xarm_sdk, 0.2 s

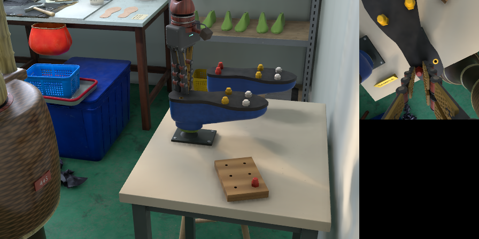R 429 380 158, 0 0 -100, -29 -96 0, 16. Camera 907 -718 697, -36 80 -48, 92 40 -3
arm.set_servo_cartesian([429.3, 380.5, 157.7, -180.0, 0.1, -16.7])
arm.set_gripper_position(104)

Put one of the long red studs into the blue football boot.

arm.set_servo_cartesian([429.0, 379.7, 155.4, -180.1, 0.1, -45.7])
arm.set_gripper_position(1)
